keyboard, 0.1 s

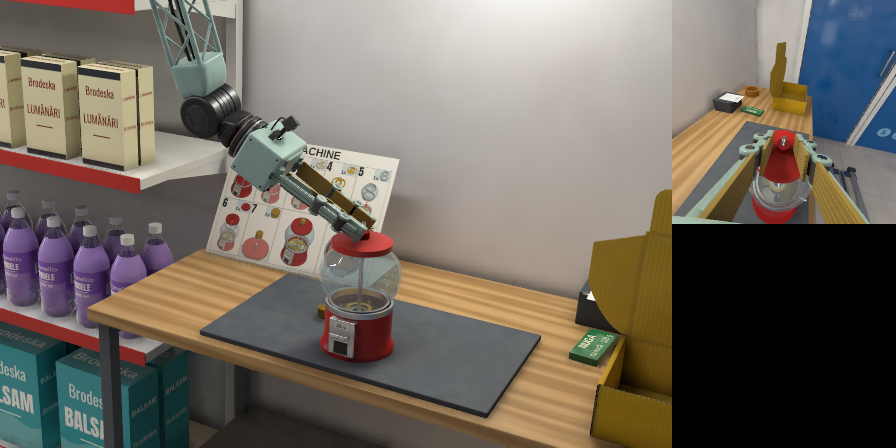R 60 532 1515, 81 51 -29, -34 2 -94, 40. Camera 789, 1 33 94, 100 -4 0

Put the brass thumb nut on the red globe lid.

> a8 r7 w3
